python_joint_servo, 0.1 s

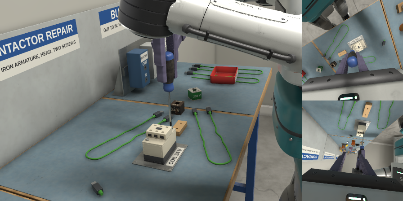R joints 103 77 -97 114 -33 50 120, 431 -145 260, 17 89 -43, -98 19 0, 55. L joints 108 13 -85 94 -72 98 -126, 396 -3 216, 0 0 -100, 49 87 0, 29. Torso joints 387. Base. Camera 218 734 478, 27 -88 -40, -96 -26 -7
right.servo_j([1.793, 1.348, -1.692, 1.996, -0.577, 0.872, 2.086])
right.gripper.move(0.055)
left.servo_j([1.886, 0.221, -1.479, 1.639, -1.255, 1.704, -2.204])
left.gripper.move(0.029)
torso.move(0.387)
base.move(0.000, 0.000, 0.000)

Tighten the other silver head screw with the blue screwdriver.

left.servo_j([1.936, 0.225, -1.533, 1.638, -1.211, 1.663, -1.741])
left.gripper.move(0.000)
